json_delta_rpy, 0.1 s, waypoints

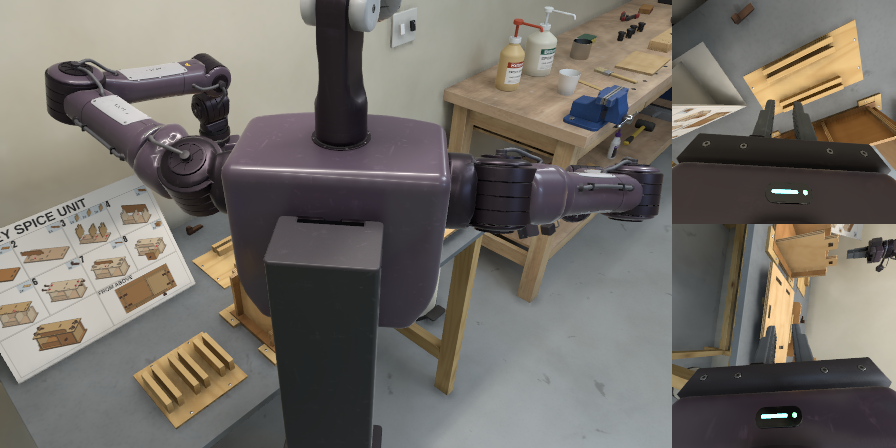R 504 -304 117, 7 93 -37, 4 37 93, 20. L 465 339 210, 0 0 -100, 36 -93 0, 24. Base. Camera -586 -77 901, 79 11 -60, 12 -99 -1

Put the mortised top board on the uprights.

{"right": {"position": {"x": 14.7, "y": 11.6, "z": -7.2}, "rotation": {"roll": 8.6, "pitch": -1.6, "yaw": -13.6}}, "left": {"position": {"x": 0.5, "y": -0.6, "z": -0.9}, "rotation": {"roll": -0.3, "pitch": 0.3, "yaw": -0.2}}}
